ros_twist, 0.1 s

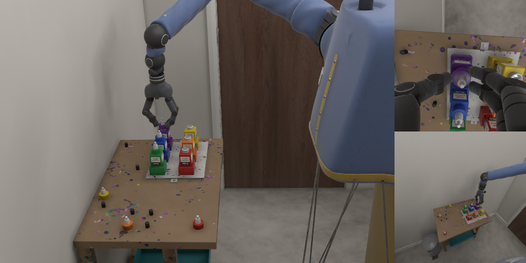R 726 -333 125, 0 0 -100, -100 1 0, 29, tips 0 -26 176, 15 25 177, -15 26 177. Base. Camera 412 1325 946, 9 -88 -46, -100 -7 -6

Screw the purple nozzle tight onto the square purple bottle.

twist: {linear: {x: -0.006, y: 0.004, z: 0.001}, angular: {x: 0.00, y: 0.01, z: 1.79}}
gripper: {position: 0.028}
thumb: {thumb_x: 0.000, thumb_y: 0.000, thumb_z: 0.000}
index: {index_x: 0.000, index_y: 0.000, index_z: 0.000}
middle: {middle_x: 0.000, middle_y: 0.000, middle_z: 0.000}
cmd_vel: {linear: {x: 0.000, y: 0.000}, angular: {z: 0.00}}
